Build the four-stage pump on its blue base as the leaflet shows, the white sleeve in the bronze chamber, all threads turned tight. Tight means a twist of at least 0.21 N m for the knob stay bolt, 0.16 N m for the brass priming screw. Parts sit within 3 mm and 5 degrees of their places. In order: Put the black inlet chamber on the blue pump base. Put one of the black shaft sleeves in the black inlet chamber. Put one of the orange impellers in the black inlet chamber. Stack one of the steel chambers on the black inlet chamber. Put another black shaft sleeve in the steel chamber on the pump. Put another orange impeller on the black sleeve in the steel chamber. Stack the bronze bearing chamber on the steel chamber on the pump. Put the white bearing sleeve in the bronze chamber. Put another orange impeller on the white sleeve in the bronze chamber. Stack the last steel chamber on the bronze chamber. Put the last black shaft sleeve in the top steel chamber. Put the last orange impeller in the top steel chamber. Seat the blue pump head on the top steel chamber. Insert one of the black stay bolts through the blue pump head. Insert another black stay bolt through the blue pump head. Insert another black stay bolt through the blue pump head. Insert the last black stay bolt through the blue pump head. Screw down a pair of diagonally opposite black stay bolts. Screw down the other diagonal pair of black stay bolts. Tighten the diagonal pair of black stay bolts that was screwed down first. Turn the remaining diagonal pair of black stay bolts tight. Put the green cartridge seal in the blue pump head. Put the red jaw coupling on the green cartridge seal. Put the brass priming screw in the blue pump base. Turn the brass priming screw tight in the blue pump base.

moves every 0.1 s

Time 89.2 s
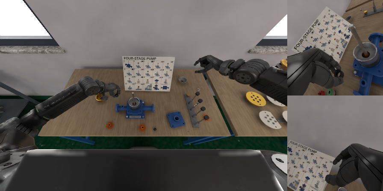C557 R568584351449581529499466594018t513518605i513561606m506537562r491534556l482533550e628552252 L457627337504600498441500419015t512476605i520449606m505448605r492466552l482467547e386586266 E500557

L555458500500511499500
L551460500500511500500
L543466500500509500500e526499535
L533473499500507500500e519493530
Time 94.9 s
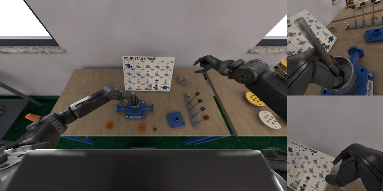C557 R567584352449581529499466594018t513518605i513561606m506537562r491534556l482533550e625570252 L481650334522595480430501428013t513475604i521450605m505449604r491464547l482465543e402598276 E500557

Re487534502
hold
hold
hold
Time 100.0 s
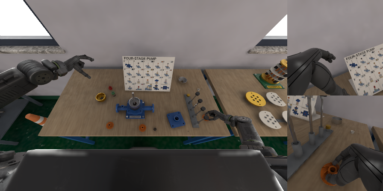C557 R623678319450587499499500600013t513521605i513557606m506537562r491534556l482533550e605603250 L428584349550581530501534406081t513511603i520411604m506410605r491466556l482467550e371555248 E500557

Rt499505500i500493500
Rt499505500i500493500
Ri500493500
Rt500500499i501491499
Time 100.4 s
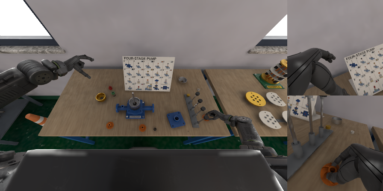C557 R623677319450587499499500600009t513524605i513553607m506537562r491534556l482533550e605603250 L428584349550581530501534406081t513511603i520411604m506410605r491466556l482467550e371555248 E500557

Rt500505498i501492497 L500499499
Rt501511497i502489496m500500498r500500498l500500498
Rt501517495i502488495m500500497
Rt501516496r500500497
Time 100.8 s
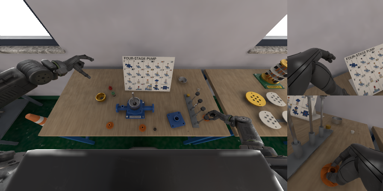C557 R623678319450587499499500600007t513524604i514551606m506537560r491534554l482533548e605603250 L428584349550581530501534406081t513511603i520411604m506410605r491466556l482467550e371555248 E500557

Rt500513497m500500497l501500498
Rm500500497r500500498
hold
Rm500500497r500500498l500500498
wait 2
Rm500500498r500500498l500500498
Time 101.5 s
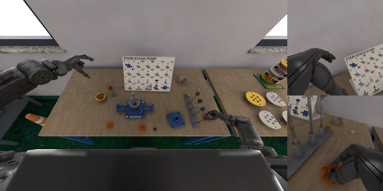C557 R623678319450587499499500600007t513524605i514551606m506537555r492533550l482533545e605603250 L428584349550581530501534406081t513511603i520411604m506410605r491466556l482467550e371555248 E500557

hold
hold
Rm500501498r500501498l500501499
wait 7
R500487499
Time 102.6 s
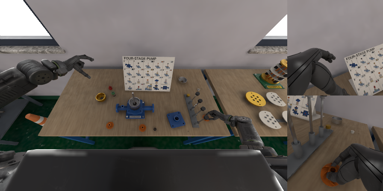C557 R623678319450587499499500600007t513524605i514551606m506538552r492534548l482534543e605603250 L428584349550581530501534406081t513511603i520411604m506410605r491466556l482467550e371555248 E500557

R501474499
R501458499t502514496r500501499l500501499e518484468
R500448499
R499439499
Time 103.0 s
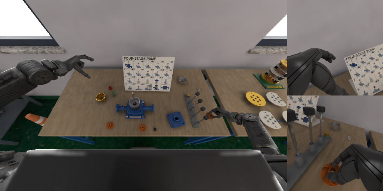C557 R623664319451587499499500600007t513524605i514551606m506538552r492535547l482535542e609599241 L428584349550581530501534406081t513511603i520411604m506410605r491466556l482467550e371555248 E500557

R498433499
R494430500
R488430501500499501500
R475436503500498501500
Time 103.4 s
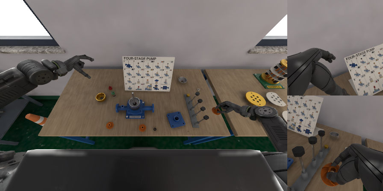C557 R621642320451587499499500600007t513525605i514551606m506538552r492535547l482535542e617588231 L428584349550581530501534406081t513511603i520411604m506410605r491466556l482467550e371555248 E500557

R462444504500497501500e513472484
R448457506500497501500
R439469508500496501500
R433480509500496501500
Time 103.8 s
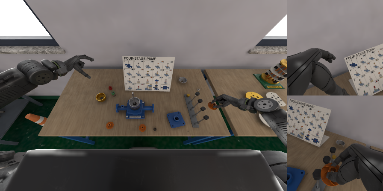C557 R604628322451587497495501600007t513525605i514551606m506538552r492535547l482535542e621580227 L428584349550581530501534406081t513511603i520411604m506410605r491466556l482467550e371555248 E500557

R430485510501496501500
R429488509501496501500e508488516
R429488509501496501500e509486523
R430488509501496501500e507490529
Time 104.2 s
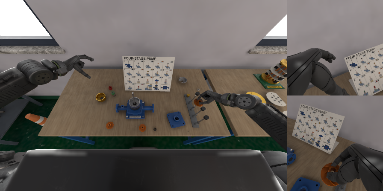C557 R581624325451587495490501600007t513525605i514551606m506538552r492535547l482535542e623576231 L428584349550581530501534406081t513511603i520411604m506410605r491466556l482467550e371555248 E500557

R430487509500496501500e501502532
R431487509500496501500e493519533
R431487510501496501500
R430488510501496501500
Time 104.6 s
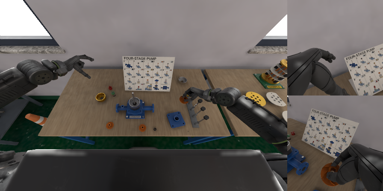C557 R558620327451587492486501599007t513525605i514551606m506538552r492535547l482535542e622580242 L428584349550581530501534406081t513511603i520411604m506410605r491466556l482467550e371555248 E500557

R429488511501496500500
R429488511501496500500
R429487511501496500500
R429487510501496500500
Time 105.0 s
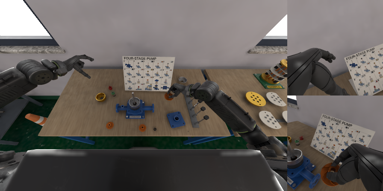C557 R534617331451587490481501598007t513525605i514551606m506538552r492535547l482535542e611595255 L428584349550581530501534406081t513511603i520411604m506410605r491466556l482467550e371555248 E500557

R429487510501496500500
R430487510501496501500e452521548
R430488509500496501500e455510550
R433488508500496501500e461499551
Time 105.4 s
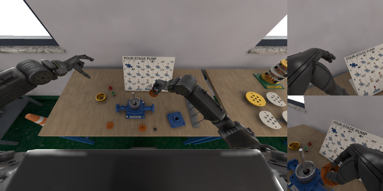C557 R511613334451587488476501597007t513525605i514551606m506538552r492535547l482535542e595604271 L428584349550581530501534406081t513511603i520411604m506410605r491466556l482467550e371555248 E500557

R437489508500496500500e464492549
R448491507501497500500e471489541
R460492505501498500500e475491530
R476495502
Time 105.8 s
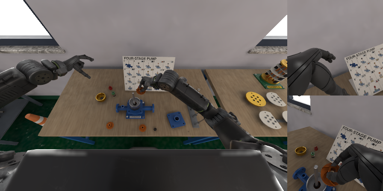C557 R493610336452587486473500596007t513525605i514551606m506538552r492535547l482535542e584601285 L428584349550581530501534406081t513511603i520411604m506410605r491466556l482467550e372554247 E500557

hold
hold
hold
hold
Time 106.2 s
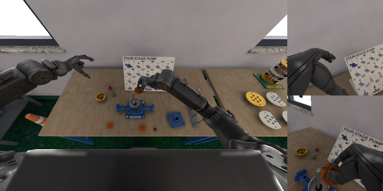C557 R491610336452587487473500596007t513525605i514551606m506538552r492535547l482535542e582601287 L428584349550581530501534406081t513511603i520411604m506410605r491466556l482467550e371554247 E500557

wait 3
R502499499
hold
hold
R502500499
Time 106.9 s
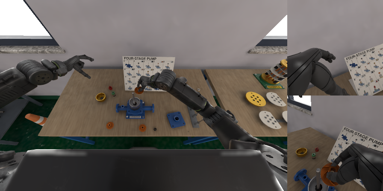C557 R492610336452587486473500596007t513525605i514551606m506538552r492535547l482535542e582601286 L428584349550581530501534406081t513511603i520411604m506410605r491466556l482467550e371554247 E500557

hold
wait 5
R490500496e495497507
R479501493499500500500e489495513
R472502491e483496514
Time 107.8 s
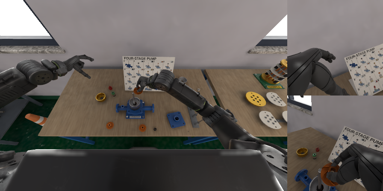C557 R489610335452587486473500596007t513525605i514551606m506538552r492535547l482535542e581600288 L428584349550581530501534406081t513511603i520411604m506410605r491466556l482467550e371554247 E500557

R474503492
R483505494
R492508497
R499509498500500500500
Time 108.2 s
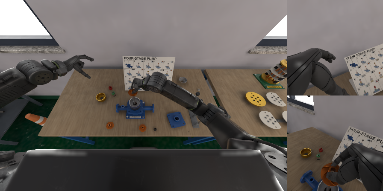C557 R482612333452587486473501596007t513525605i514551606m506538552r492535547l482535542e576600290 L428584349550581530501534406081t513511603i520411604m506410605r491466556l482467550e372554247 E500557

R501508499
R502505499
hold
R501501498
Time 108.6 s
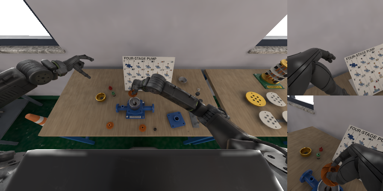C557 R482615334452587486473501596007t513525605i514551606m506538552r492535547l482535542e576601289 L428584349550581530501534406081t513511603i520411604m506410605r491466556l482467550e371555247 E500557

hold
Rt503514496i501489496r499501500
hold
R501502499
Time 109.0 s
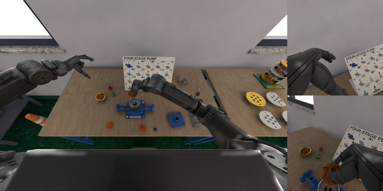C557 R482615333452587486473501596007t514526604i513552606m506538552r491536547l482535542e576601289 L428584349550581530501534406081t513511603i520411604m506410605r491466556l482467550e371554247 E500557

R501511499
R501523499t501512496i502487496
R501534499
R501540499
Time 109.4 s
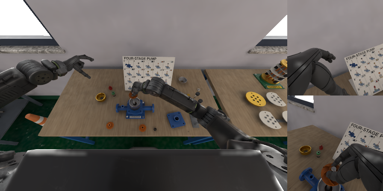C557 R482621334453587485473501596006t515526604i513552606m506538552r491536547l482535542e576603287 L428584349550581530501534406081t513511603i520411604m506410605r491466556l482467550e371554247 E500557

R501543499
R501544498
R501543498t499512496
R501540499
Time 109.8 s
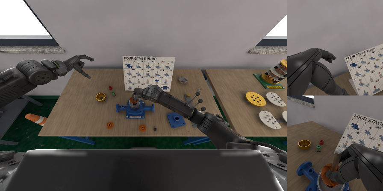C557 R482635334452587485473501596005t515526604i513551606m506538552r491536547l481535542e576607282 L428584349550581530501534406081t513511603i520411604m506410605r491466556l482467550e371555247 E500557

R502532499
R502523499
R502516499e499501499
R501511499
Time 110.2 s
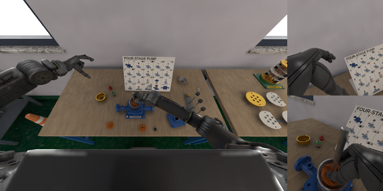C557 R482645334452587485473501596005t514527604i513551606m506538552r491536547l481535542e575609279 L428584349550581530501534406081t513511603i520411604m506410605r491466556l482467550e372555248 E500557

hold
hold
hold
hold
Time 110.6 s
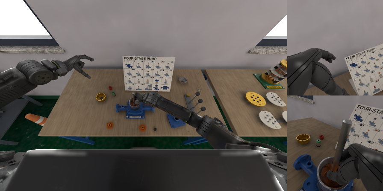C557 R482646334452587486473501596005t514527604i513551606m506538552r491536547l481535542e575609279 L428584349550581530501534406081t513511603i520411604m506410605r491466556l482467550e372555248 E500557

Rt499511497i502487496
Rt499509497i502489496 L501500499
Rt500504499i501495499 L498507500499500501500
Rt501500500i500501500 L494518502498499501500
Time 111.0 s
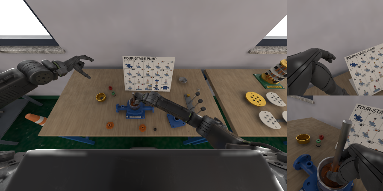C557 R482646334452587486473501596006t514526604i513552606m506538552r491536547l481535542e575609279 L428586349550582530501534406081t513511603i520411604m506410605r491466556l482467550e372555248 E500557

R501498499t500499500 L489532504496499502500
R501496499t500499500i499502500 L485542506494499503500
R501488499t500498500i500502500 L481551507493499504500
R502478500t500496500i500505500 L479555508493499504500
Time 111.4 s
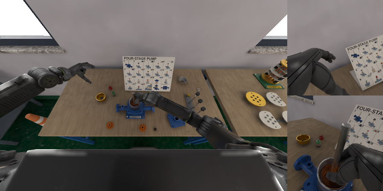C557 R482645334452587486473501596009t514524604i513554606m506538552r491536547l481535542e575609279 L422600351547585525501527404081t513511603i520411604m506410605r491466556l482467550e372560249 E500557

R507468501t499496500i500505499m500500502r500498502l500499501 L479558508493499504500
R513461502t499500500i500501499m500499506r500498505l500498504 L478558509493499504500
R525457504501500500500t499498500i500502499m500500506r500499504l501497504 L478558508492499505500
R537455507502501500500m500499506l501499505 L478558509492499505500
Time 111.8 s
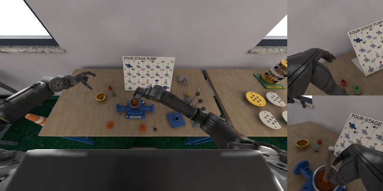C557 R487632335453587486473501596013t514521604i513558605m506537558r491534551l482533546e579606282 L415620354543588517500519402081t513511603i520411604m506410605r491466556l482467550e375569253 E500557

R549457509504503501500t499498500i500502500m500499504r501500502 L479558509492499505500
R556460509506504501500m499499503 L479558509492499505500
R561464509507505501500m499500503r500500502e549474486 L478558508493499505500
R562466508508505501500r500500502l500500502e549471483 L478558508493499505500
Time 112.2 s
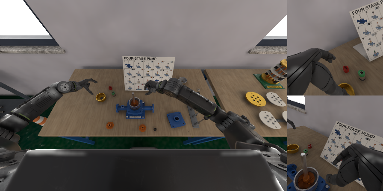C557 R505619339451587495478494597015t513520604i513559605m505536562r492534553l482533549e593599280 L407640357539591509500510400081t513511603i520411604m506410605r491466556l482467550e380580258 E500557

R562467509508506501500 L478555509493499505500
R562467509508506502500r500500502 L480552509493499504500
R563466509508506502500 L483544507494499504500
R563466509508505501500 L487535505496499503500
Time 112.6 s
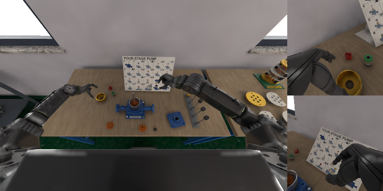C557 R525608343450586506485484598015t513520604i513559605m505537562r492534555l482533550e609588272 L400657360536593502500502400081t513511603i520411604m506410605r491466556l482467550e389589266 E500557

R562466509508505501500 L492522503497499503500
R562467509508505501500
R561467509508506501500
R561466509508506501500
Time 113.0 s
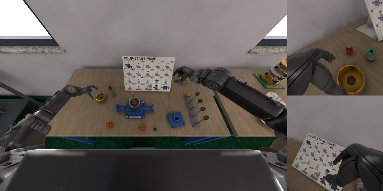C557 R546597347449585517491475597015t513520604i513559605m505537562r492534555l482533550e620575263 L398661360534594500501500400081t513511603i520411604m506410605r491466556l482467550e392592269 E500557

R559467508507506501500
R557469508507505501500
R549473507506504501500
R539479506505504501500
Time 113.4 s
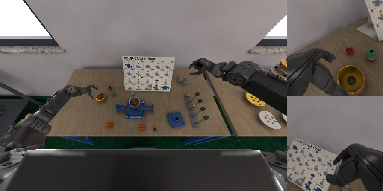C557 R564587350449582526497468595015t513520604i513559605m505537562r492534555l482533550e627560254 L398661360534594500501500400081t513511603i520411604m506410605r491466556l482467550e392592270 E500557

R525486503
hold
R504497500501500500500 L499499499
R501499499501500500500
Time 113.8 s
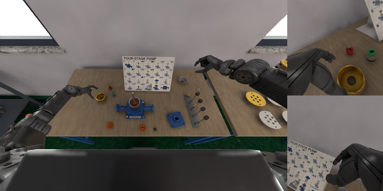C557 R568584351449581529499466594015t513520604i513559605m505537562r492534555l482533550e628555251 L398661360534594500501500400081t513511603i520411604m506410605r491466556l482467550e392591270 E500557

hold
hold
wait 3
R499500499
hold
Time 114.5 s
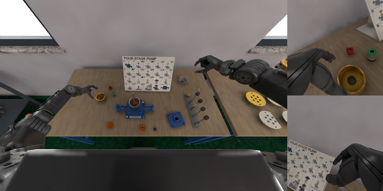C557 R568584351449581529499466594015t513520604i513559605m505537562r492534555l482533550e628555251 L398661360534594500501500400081t513511603i520411604m506410605r491466556l482467550e392591270 E500557

R499499498
R499499498
hold
hold
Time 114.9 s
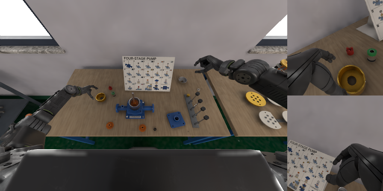C557 R568584351449581529499466594015t513520604i513559605m505537562r492534555l482533550e628555251 L398661360534594500501500400081t513511603i520411604m506410605r491466556l482467550e392591270 E500557

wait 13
L504507499
L508516500
L511524500
L512526500
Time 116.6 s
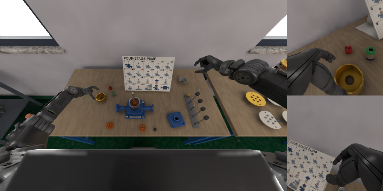C557 R568584351449581529499466594015t513520604i513559605m505537562r492534555l482533550e628555251 L400665361534594500501500400081t513511603i520411604m506410605r491466556l482467550e395594271 E500557

L511525499
L509522499
L506517499
L505512499
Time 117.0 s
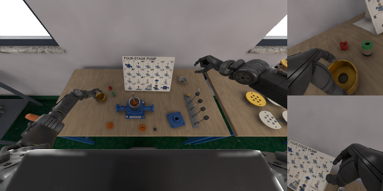C557 R568584351449581529499466594015t513520604i513559605m505537562r492534555l482533550e628555251 L403673361534594500501500400081t513511603i520411604m506410605r491466556l482467550e401598274 E500557

L503507499
hold
hold
Lt500492501i500506501m500504500
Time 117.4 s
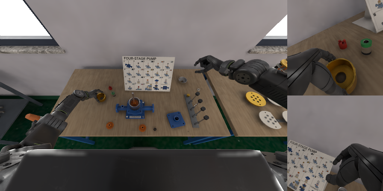C557 R568584351449581529499466594015t513520604i513559605m505537562r492534555l482533550e628555251 L404675361534594500501500400081t513511603i520411604m506410605r491466556l482467550e402598275 E500557

Lt500490501i500510501m500506500
Lt500491501
Lt500498501i500502501m500506501
Lm500506501
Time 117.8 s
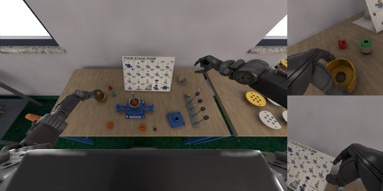C557 R568584351449581529499466594015t513520604i513559605m505537562r492534555l482533550e628555251 L404675361534594500501500400076t513505604i521416604m506416605r491466556l482467550e402598275 E500557

Lm500501500
Lt501485502i499509501m500504500r500500499
L500500498t501474501i499514501m500509500r500500497l500500498
Lt502466499i499518501m499514500
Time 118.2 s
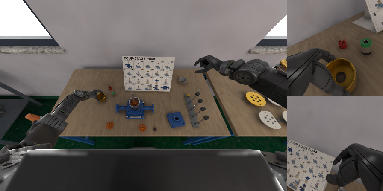C557 R568584351449581529499466594015t513520604i513559605m505537562r492534555l482533550e628555251 L404675361534594500501500400074t512503605i521417605m506417605r491467554l482467549e402598275 E500557

hold
Li498518501m500514500r500500498l501500498
Lr500500498
Lr500500498l501500498
hold
Lr500500498l500500498
L500493499
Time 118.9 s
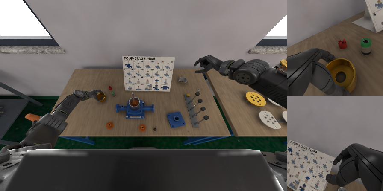C557 R568584351449581529499466594015t513520604i513559605m505537562r492534555l482533550e628555251 L404675361534594500501500400073t512503604i521417605m505418605r492467551l483467545e402598275 E500557

L500481499e483490492
L505468498501501500500r500499498l500499499e473483486
L513457495501503499500
L526452490501506499500
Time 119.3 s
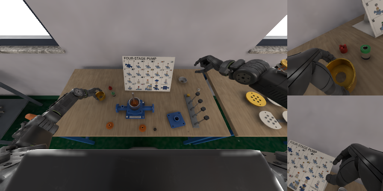C557 R568584351449581529499466594015t513520604i513559605m505537562r492534555l482533550e628555251 L405668360534594500500500400073t512503604i520417605m505418605r492466549l482466544e395594270 E500557

L538451485500508499500
L547452483500510499500
L551454481500511499500r500499499l500499499
L552454482500512499500
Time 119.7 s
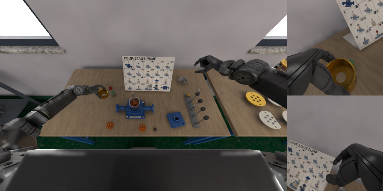C557 R568584351449581529499466594015t513520604i513559605m505537562r492534555l482533550e628555251 L419652356534594497490501400073t512503604i520417605m505418605r492466548l482465544e387587265 E500557

L552453482500512499500
L552453482500512499500
L552453482500512500500
L551454481500512500500
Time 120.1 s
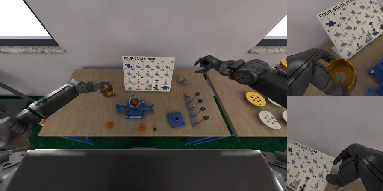C557 R568584351449581529499466594015t513520604i513559605m505537562r492534555l482533550e628555251 L436638350533594493477501403073t512503604i520417605m505418605r492465547l482465543e384582264 E500557

L551453482500512499500
L552453482500512499500
L552453482500512499500
L551454482500512500500
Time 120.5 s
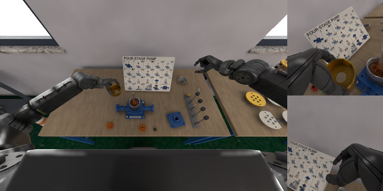C557 R568584351449581529499466594015t513520604i513559605m505537562r492534555l482533550e628555251 L453623344532594488464501407073t512503604i520418605m505418605r492465547l482465543e385581268 E500557

L549456483500511500500
L543461485500510500500
L535468488500508499500e513498522
L524477491500506499500e509497516
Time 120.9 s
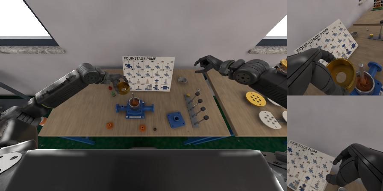C557 R568585351449581529499466594015t513520604i513559605m505537562r492534555l482533550e628555251 L468611339530594485454500411073t512503604i520417605m505418606r492465547l482465543e389581275 E500557

L512486495
hold
L500497498
hold
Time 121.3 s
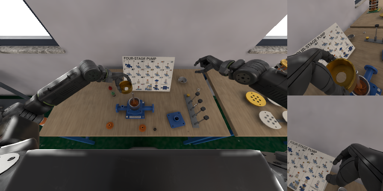C557 R568585351449581529499466594015t513520604i513559605m505537562r492534555l482533550e628555251 L471608338530594484451500413073t512503604i520417605m505418606r492465547l482465543e390580277 E500557

hold
L510500494
L520501489
L526503485
L525505486
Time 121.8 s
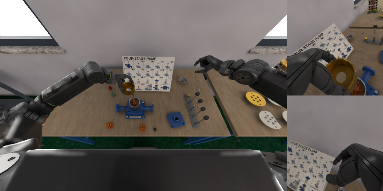C557 R568585351449581529499466594015t513520604i513559605m505537562r492534555l482533550e628555251 L476608336530594484451501413073t512503604i520417605m505418606r492465547l482465543e392582279 E500557

L517511489
L508518494
L502529497
L499540498
